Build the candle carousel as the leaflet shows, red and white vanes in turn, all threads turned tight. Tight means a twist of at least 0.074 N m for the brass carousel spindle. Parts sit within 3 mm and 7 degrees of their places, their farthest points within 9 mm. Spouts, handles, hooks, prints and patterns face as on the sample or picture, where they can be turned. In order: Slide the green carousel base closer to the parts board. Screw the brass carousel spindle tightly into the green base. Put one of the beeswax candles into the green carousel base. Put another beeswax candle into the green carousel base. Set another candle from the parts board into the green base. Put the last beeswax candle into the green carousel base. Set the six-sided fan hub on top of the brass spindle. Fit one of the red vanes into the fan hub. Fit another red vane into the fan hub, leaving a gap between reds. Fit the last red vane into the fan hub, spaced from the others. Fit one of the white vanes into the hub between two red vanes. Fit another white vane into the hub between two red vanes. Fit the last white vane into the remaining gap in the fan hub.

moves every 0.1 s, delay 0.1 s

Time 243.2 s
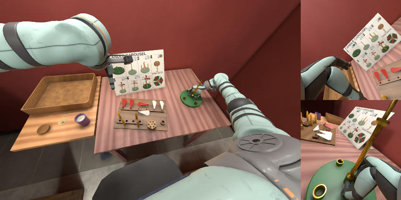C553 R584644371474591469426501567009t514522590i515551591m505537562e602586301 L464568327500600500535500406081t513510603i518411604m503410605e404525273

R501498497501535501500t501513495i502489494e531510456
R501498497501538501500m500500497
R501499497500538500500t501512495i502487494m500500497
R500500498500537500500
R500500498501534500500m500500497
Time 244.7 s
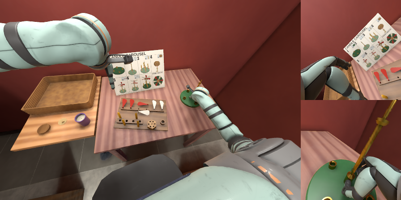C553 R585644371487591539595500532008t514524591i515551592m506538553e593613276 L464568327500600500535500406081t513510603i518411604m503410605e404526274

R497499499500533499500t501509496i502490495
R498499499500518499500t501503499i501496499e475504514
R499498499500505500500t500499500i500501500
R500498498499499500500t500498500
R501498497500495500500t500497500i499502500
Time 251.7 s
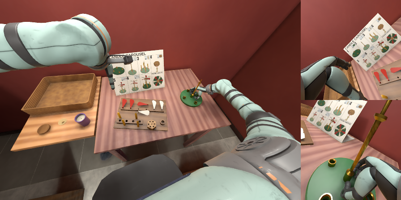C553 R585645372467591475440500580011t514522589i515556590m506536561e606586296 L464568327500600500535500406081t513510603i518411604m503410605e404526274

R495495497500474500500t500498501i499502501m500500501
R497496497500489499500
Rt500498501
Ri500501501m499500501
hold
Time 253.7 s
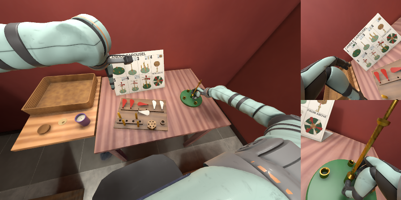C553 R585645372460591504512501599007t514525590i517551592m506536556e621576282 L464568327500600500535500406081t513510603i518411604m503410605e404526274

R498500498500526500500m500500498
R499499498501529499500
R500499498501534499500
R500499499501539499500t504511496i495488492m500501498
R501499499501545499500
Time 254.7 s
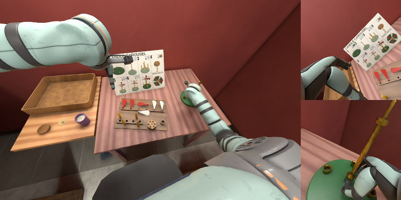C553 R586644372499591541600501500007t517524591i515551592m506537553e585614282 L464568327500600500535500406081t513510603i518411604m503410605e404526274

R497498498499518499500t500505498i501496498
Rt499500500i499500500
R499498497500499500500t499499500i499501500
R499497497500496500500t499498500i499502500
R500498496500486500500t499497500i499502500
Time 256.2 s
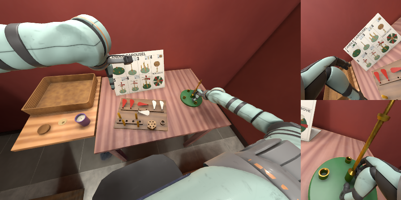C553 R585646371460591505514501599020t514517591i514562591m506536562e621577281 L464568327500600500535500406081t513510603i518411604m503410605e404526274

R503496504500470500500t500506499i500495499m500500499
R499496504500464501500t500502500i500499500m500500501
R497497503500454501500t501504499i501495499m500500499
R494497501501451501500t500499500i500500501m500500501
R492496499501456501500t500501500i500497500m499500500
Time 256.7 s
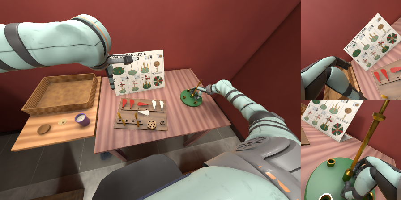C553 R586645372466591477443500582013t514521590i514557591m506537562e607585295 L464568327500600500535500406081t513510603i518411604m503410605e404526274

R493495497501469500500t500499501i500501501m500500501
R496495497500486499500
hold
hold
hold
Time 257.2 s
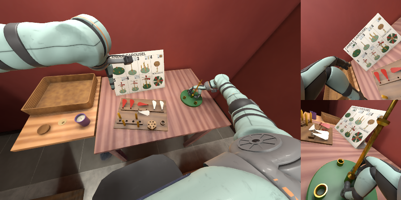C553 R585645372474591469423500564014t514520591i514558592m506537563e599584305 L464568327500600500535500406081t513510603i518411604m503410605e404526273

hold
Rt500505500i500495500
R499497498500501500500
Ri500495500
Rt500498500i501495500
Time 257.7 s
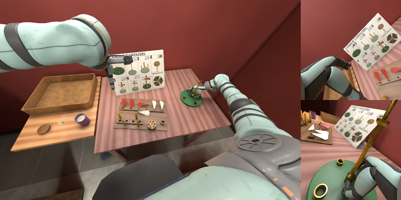C553 R585644372473591469424500564009t514523591i515553592m506537563e599584305 L464568327500600500535500406081t513510603i518411604m503410605e404526273

R500498498500509500500t500498499i501495500
R500498498500520499500t500501499i500498499
R501498497501529499500t501507497i501494496m500500498
R502499497501535500500t501512495i502490493m500500497
R502499497501536501500t501512495i502489493
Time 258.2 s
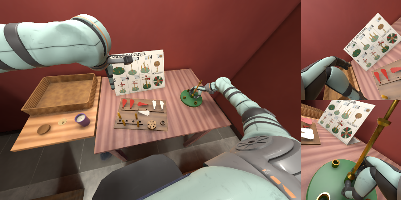C553 R585645372465592481455501589007t514524590i515551591m506537561e612585290 L464568327500600500535500406081t513510603i518411604m503410605e404526274

R500499498500534500500t501513494i502487493m500500497e523483478
R500499498500531500500m500500497
R500500498501527500500
R499500497501524500500m500500497
R498500496500523501500
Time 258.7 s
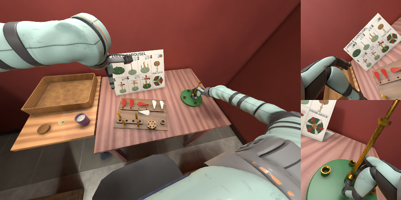C553 R585644373461592503508500600007t515524590i515551592m506537557e621572285 L464568327500600500535500406081t513510603i518411604m503410605e404526274

R498500497500523501500
R499500498500525500500m500500498
R499500498500528500500
R499500498500532500500
R499500498500538500500m500501498
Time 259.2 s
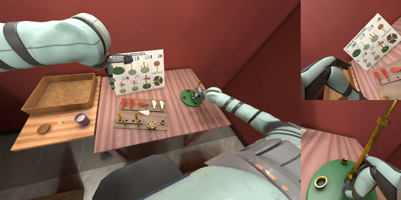C553 R585644372466591522555501584007t514524591i515551592m506537554e618587277 L464568327500600500535500406081t513510603i518411604m503410605e404526274

R499500498501544500500
R499499498501547499500
R498499498500547499500
R498499499500541500500e447531520
R497499500500531500500t501510496i502490495
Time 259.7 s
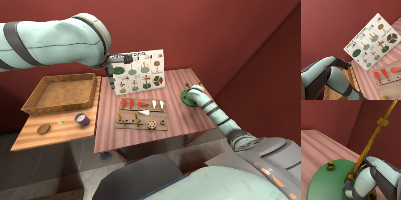C553 R586644372493591540599501517007t514525590i515552592m506538553e595609281 L464568327500600500535500406081t513510603i518411604m503410605e404526274

R498499499500517499500t501503499i501496499e469512510
Rt501499500i499500500
R500498498500499500500t501498500i499501499
R500497497500495500500t501497500i499502499
R501498497500484500500t500497500i500502499
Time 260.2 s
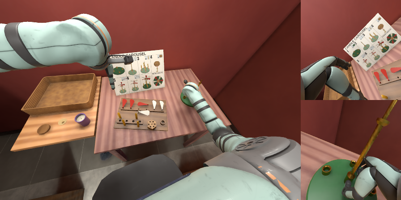C553 R586644372498591541600500506010t514523590i515553592m506538553e589612282 L464568327500600500535500406081t513510603i518411604m503410605e404526274

R502499497500470500500t500494501i500507500m500500502
R503499497500457500500i499508500m500499505e558464482
R503499498500449500500t500497500m500498506
R503499499500449501500m500499506
R501499501500452501500m500500505
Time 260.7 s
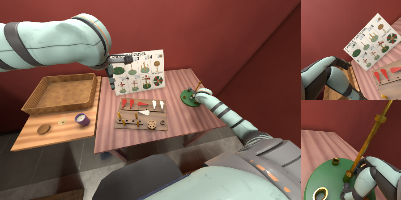C553 R586645371471592527567500574019t514517591i514562592m506536559e615593275 L464568327500600500535500406081t513510603i518411604m503410605e404526274

R500497502500458501500
R500497502500465501500
R501497502500472501500
R503496502500476500500t500501500i500499500
R503495503501475500500e495499511
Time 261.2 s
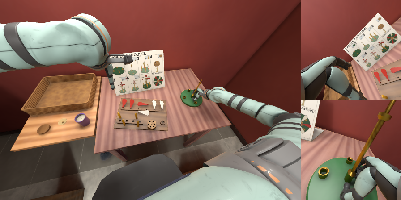C553 R586646372460592503511501599019t514517591i514562592m506537562e621571285 L464568327500600500535500406081t513510603i518411604m503410605e404526274

R501496503501472500500t501505499i501495498m500500499e488529502
R498497501500465501500t500502500i500499500m500500501
R497497502500456501500t500505499i501495499m500500499
R495498501500453501500t500499500i500499501m500500501
R493497499500457500500t500501499i500497499
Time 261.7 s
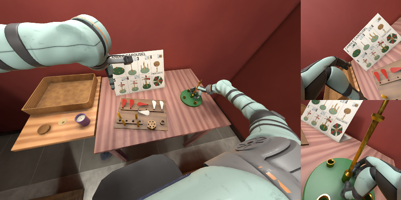C553 R586645373466591477444500583012t514522590i514557591m506537562e607585296 L464568327500600500535500406081t513510603i518411604m503410605e404526274

R493495497501468499500t500499501i500501501
R496495496500484499500
hold
hold
hold
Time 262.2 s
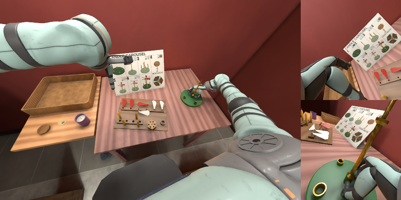C553 R585645372474591468423500563014t514521591i514558592m506537562e598583306 L464568327500600500535500406081t513510603i518411604m503410605e404526274

R499498498500501500500t501506500i501495500
R498498497500502500500i500495500
R499497497500501499500i500495500
R499497497t500498499i500495499
R500497498500509500500t500501498i501496498
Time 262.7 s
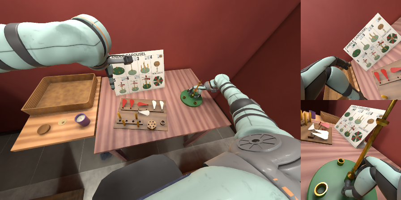C553 R585645371473591469425500566009t514523591i515552592m506537563e600583304 L464568327500600500535500406081t513510603i518411604m503410605e404526273

R501498499500520500500t501510495i502489494m500500498
R501498498501528500500t502518491i503484490m500500497
R501498497501533500500t503520490i504483489
R501499497500534500500t504521489i504481487m500500497e528489470
R501499498500533500500i503480487m500500497
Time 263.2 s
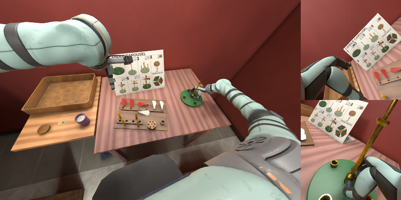C553 R585644372463591485465501594007t513525590i515552592m506537559e615582288 L464568327500600500535500406081t513510603i518411604m503410605e404526274

R500500498501530500500
R500501498501526500500m500500497
R500501498500524500500
R500502497500523501500i504479485m500500497
R499502497500522501500
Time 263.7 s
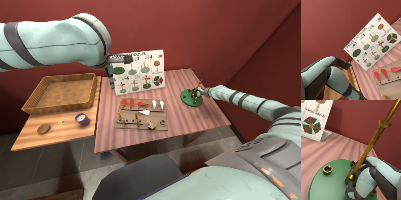C553 R585644372460591506516500599005t507527589i516553593m506537555e622569286 L464568327500600500535500406081t513510603i518411604m503410605e404526274

R500502497500523500500t511518491m500501498
R501502497500525500500
R502502497500528500500
R501502498500532500500
R501501498500535499500t513519490
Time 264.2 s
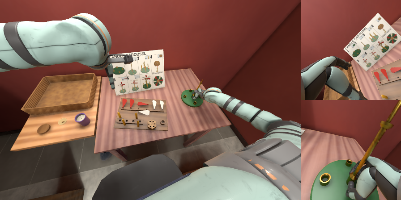C553 R585644372466591523557501582006t507526589i515551593m506539553e619585278 L464568327500600500535500406081t513510603i518411604m503410605e404526274

R500501499500535499500e475536502
R499500499500531500500
R498499499500519499500t503520489i504483487
R498499498500508499500t497515491i503486490
Rt498515491
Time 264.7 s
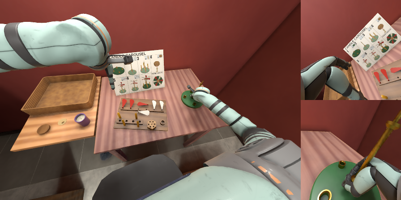C553 R586645372479591535586500551000t520534588i516543589m506538552e610597279 L464568327500600500535500406081t513510603i518411604m503410605e404526274

R499499499t498516490i504485489
Rt499515490i503484489
R499499499500499499500t498509494i502491493m500500502
R499499499500498500500t495496500i499507499m500499506
R500499498500498500500t494487501i497518501m500498510
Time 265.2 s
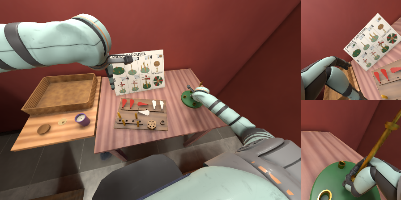C553 R586644372478591535585500552000t519533589i516546590m505537553e610597279 L464568327500600500535500406081t513510603i518411604m503410605e404526274

R501499497500495500500t494482502i497520501
R503501493500484499500t494482500i498514501m500500510
R505503491500472500500t495487500i499505500
R505503493499464500500t499497500m499502507e528458496
R504501498500461500500t501502500m499501503e522452508
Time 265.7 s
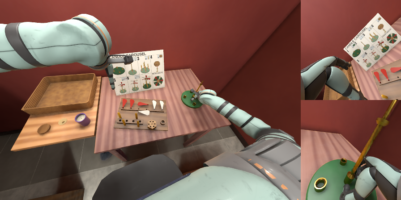C553 R587645369468592524560500580024t512513590i514562591m505537564e619585276 L464568327500600500535500406081t513510603i518411604m503410605e404526274

R502498500500465501500i500499500m500500499
R501496500500471501500
R501496501501479500500
R500497500501485500500t500501500
R501497500500487500500
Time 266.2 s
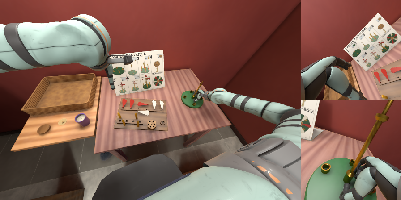C553 R587646369460591506516500599020t514517590i514562591m505537563e622566285 L464568327500600500535500406081t513510603i518411604m503410605e404526274

R503497501500488500500i500499500
R501497502500482499500t500501500e497520498
R498498501500472500500t501500500
R498497501500462501500t500502500i500498500
R498498501500455501500t501510497i502490496m500500498
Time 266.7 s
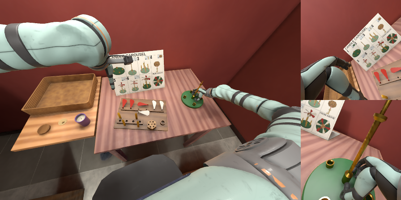C553 R588645371461591488472501596018t514518590i514560591m505537563e618576288 L464568327500600500535500406081t513510603i518411604m503410605e404526274

R494497500500456500500t500503500i500498500m500500499
R492496498500462500500t501505499i501495499m500500499
R494496496500474499500t501509498i501492498m500500497
R496496495500488499500t502516494i503485493
R498496496500495499500t502517492i503486493
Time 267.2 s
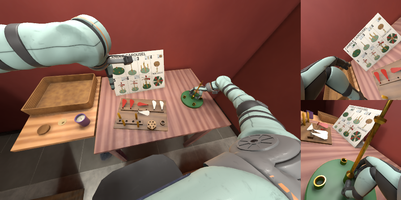C553 R586645369472591469424499565007t514525590i515553590m505537559e604582301 L464568327500600500535500406081t513510603i518411604m503410605e404526273

Rt502517492i503485493m500500497
R500497498500508499500t501512494i502489495
R501498498500521499500t501508496i501492497m500500497
R502499498500533499500t502509495i502491496m500500497e534489467
R502499498500541500500t503511494i502489494
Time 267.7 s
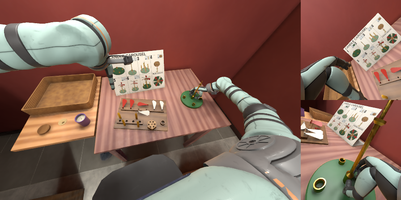C553 R586645370467592477444500583006t513526590i515552591m505537555e613580293 L464568327500600500535500406081t513510603i518411604m503410605e404526273

R500499496500540500500t503514493i503488493m500500498
R498499497500533500500t503515492i503486492m500501498
R497498498501521501500t504517491i503484490
R498498498501509501500t504518491i501483488
Ri504484489
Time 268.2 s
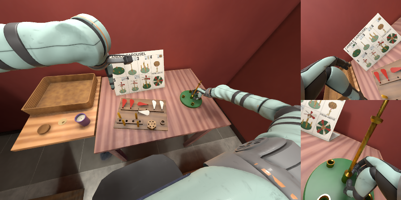C553 R586645370459591496490500600000t514532588i516546588m505538553e621569286 L464568327500600500535500406081t513510603i518411604m503410605e404526274

Rt503514493i502488494
Rt503513493i502488494
Rt500494504i499504505m500499505
Rt500494503m500499510
Rt500488504i498511503
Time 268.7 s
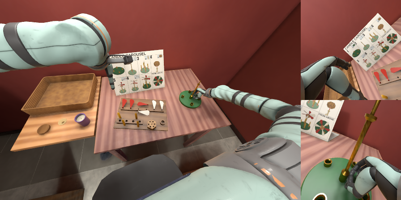C553 R586644370459591496490500600000t514532589i516546591m505536557e621569286 L464568327500600500535500406081t513510603i518411604m503410605e404526274

R499498499500498500500t500485502i498517501m500500504
R500497499500497500500m500500502
R501497499500497500500t500495500i500503500
R497498499500488499500t500500499i500499500
R490500499500474499500
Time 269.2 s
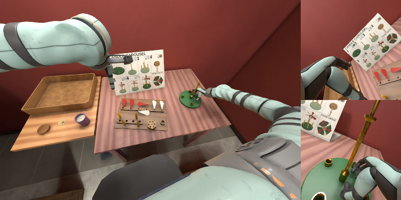C553 R585644370460591492480500598015t514519591i514559592m505536563e620572286 L464568327500600500535500406081t513510603i518411604m503410605e404526274

R490500501500460500500
R494500503500450500500
R495498501500451500500
R495496498500458500500t500501500i500499500
R495494495500472499500t500505500i500495500
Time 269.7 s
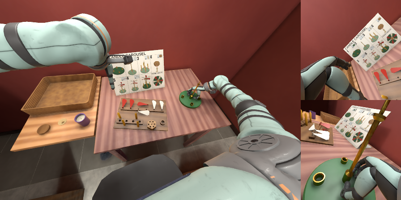C553 R583645369477591466415499553014t514520590i514559592m505536563e597582307 L464568327500600500535500406081t513510603i518411604m503410605e404526273

R495494494499487499500
R498496495499495499500i500495500
R499496496500498499500t500498500i501495500
R499497497500504499500i501495500
R500498498500513499500t500499499i500499499
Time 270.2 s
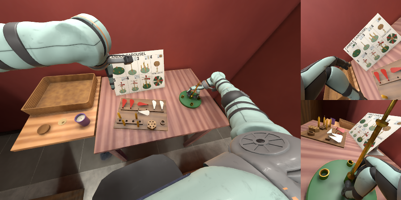C553 R582644368482591464410500544010t514522591i515552592m505536563e593581310 L464568327500600500535500406081t513510603i518411604m503410605e404526273

R501499498500520500500t501509497i501492495m500500498
R502498498500526500500t502517492i503486490m500500497
R501498498500530500500t503521490i504482488
R501499498501532500500m500500497
R500499497501531500500t505520490i504480487m500500497
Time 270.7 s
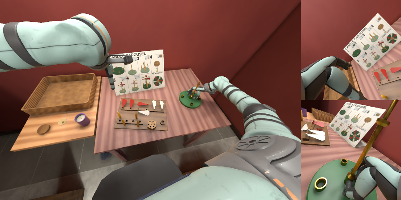C553 R582644369468592476440500580006t511525590i515552592m505536559e611581293 L464568327500600500535500406081t513510603i518411604m503410605e404526274

R500500497500528500500i504480486
R499500498500519501500m500500497
Rt509518491
hold
Rt510518491m500500498
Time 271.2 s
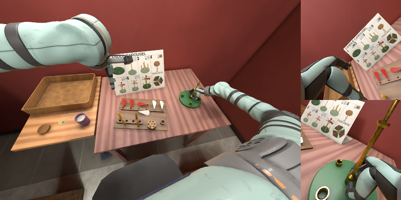C553 R581644369462591485464500593005t508526589i516552593m506536556e617578287 L464568327500600500535500406081t513510603i518411604m503410605e404526274

R500498499500500500500
hold
Rt510518490i504479484m500501499
hold
hold
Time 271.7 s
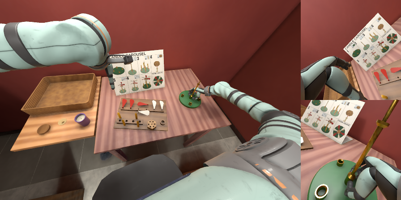C553 R581644369462591485463500593006t509526590i516552593m505537553e617578287 L464568327500600500535500406081t513510603i518411604m503410605e404526274

R499499499t505510496i502488493
R500500499500502500500t499500500i500500501m500499500
Rt499499500i500501500
Rt498498500i499502500
Rt498497500i499502499
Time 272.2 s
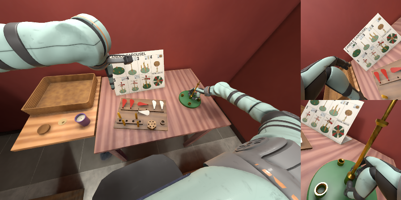C553 R582644369462591486465500594008t509524590i516554593m506536553e618578287 L464568327500600500535500406081t513510603i518411604m503410605e404526274

Rt499497501i500503500
Rt501494501i499507499m500500504
Rt504497500i499506499m500500505
Rm500501506
R499498498t503500499i499501499m500500505
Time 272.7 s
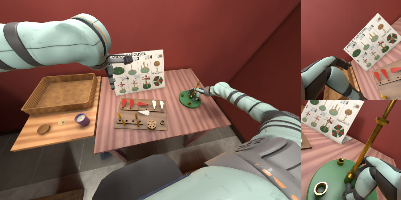C553 R582645369462591486465500594016t511519591i515560592m506536558e617578287 L464568327500600500535500406081t513510603i518411604m503410605e404526274

Rt502500500m500500504
R500497499
hold
R499496499
R502495500
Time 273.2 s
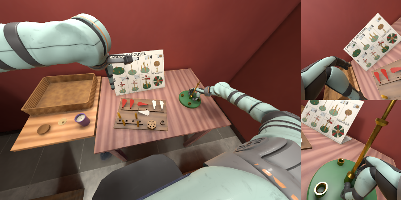C553 R581644369462591486465500594016t513519590i514560591m506536562e618578287 L464568327500600500535500406081t513510603i518411604m503410605e404526274

R509494503
R511489509
R509483516
R500477524501501499500t501501500
R488473531501503497500t501503499i500497499m500500499
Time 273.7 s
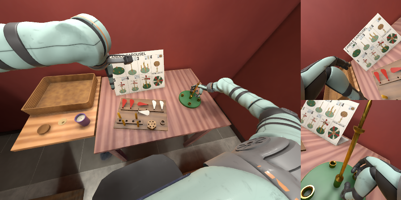C553 R585638376462591486465500594016t513519591i514560591m506536562e615576292 L464568327500600500535500406081t513510603i518411604m503410605e404526274

R479469535501505496500t501502500i500498500m500500501
R474468534502505496500t500501500i500499500m500500501
R469468529502505496500t500503500i500498500m500500499
R464469523501505496500t500499500i500500501m499500500
R459471515501505496500t500501499i500497499m500500499
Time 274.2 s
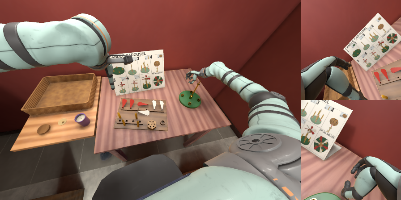C553 R570622394468594491474501596012t514522590i514558591m505536562e607569305 L464568327500600500535500406081t513510603i518411604m503410605e404526273

R454475505502505496500t500499500i500499500m500500501
R451479495502505496500t500501500i500498500m501500500
R451483486501505497500t500500501i500500501m500500501
R452488479501505497500
R454493473500505496500
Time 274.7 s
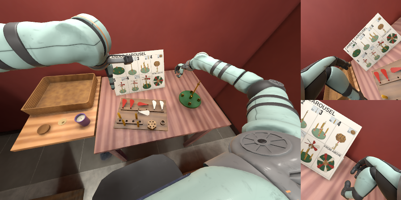C553 R545613391474597496483500598011t514522591i514556592m505536563e604562310 L464568327500600500535500406081t513510603i518411604m503410605e404526273

R455496469500505496500
R457498466500505497500
R459500464500505497500
R461502463500505497500
R463504461500505496500
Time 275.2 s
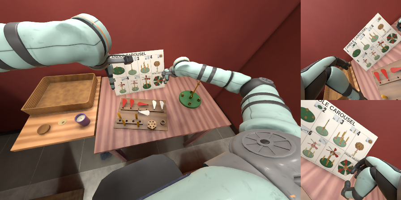C553 R522613373481598499492500600011t514522591i514556592m505536563e598565313 L464568327500600500535500406081t513510603i518411604m503410605e404526274

R463505460500505496500
R464505460500505496500
R466507459500505496500
R467509459499505496500e465514512
R467509458499505496500
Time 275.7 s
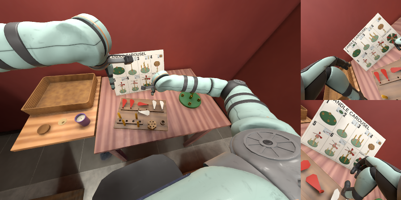C553 R504618351488599500501500600011t514522591i514556592m505536563e583573320 L464568327500600500535500406081t513510603i518411604m503410605e404525274

R468510458500505496500
R469512458500505496500
R473512461499505496500
R477512465499505496500
R482511473500505496500
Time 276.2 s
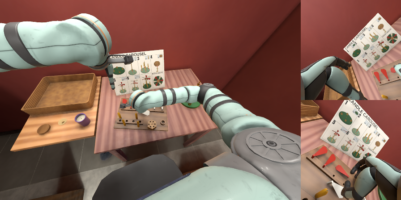C553 R489625330496600500511500599011t514522591i514556592m505536563e561582321 L464568327500600500535500406081t513510603i518411604m503410605e405525274

R488510481500505496500
R493507489499504497500
R498502495
hold
R501498499
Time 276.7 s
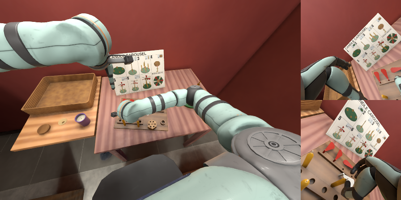C553 R485628324500600500516500599011t514522591i514556592m505536563e553584321 L465568327500600500535500406081t513510603i518411604m503410605e405525274

hold
hold
hold
R501499500
hold
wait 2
